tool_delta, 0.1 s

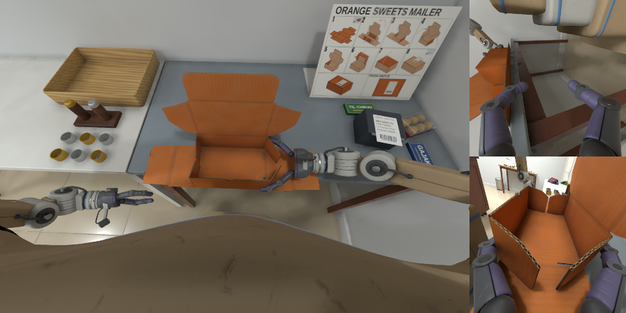R 90 496 225, -97 24 10, 6 -17 98, 126, tips 0 -82 140, 0 89 137. L -306 611 142, 92 36 13, -36 93 -5, 66, tips 0 41 142, 0 -41 143. Base. Head 3 63. Camera 1339, 0 89 45, 100 0 0

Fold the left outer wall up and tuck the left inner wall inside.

R499501500500500500500t500509504i500487507 L462494507501500500499t500500500i500500500 B500500500
